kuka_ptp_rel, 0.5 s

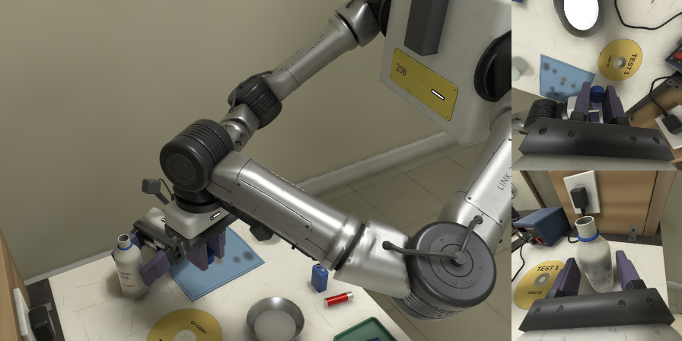R joints 56 5 -75 65 -22 -22 -101, 693 121 815, 81 56 -16, 57 -82 0, 58. L joints 67 33 -57 88 -111 108 165, 589 214 899, 1 1 -100, 87 48 1, 23. Torso joints 232. Base. Camera 681 719 1413, -26 -77 -58, -94 33 -1

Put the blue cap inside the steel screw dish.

R: PTP_REL {A1 11.43, A2 11.35, A3 -13.06, A4 22.61, A5 29.17, A6 -16.95, A7 -9.06}
L: PTP_REL {A1 -9.41, A2 13.98, A3 0.19, A4 16.07, A5 1.46, A6 -5.65, A7 2.59}
L: GRIP(11.9)
SET_torso({t1 -1.0})
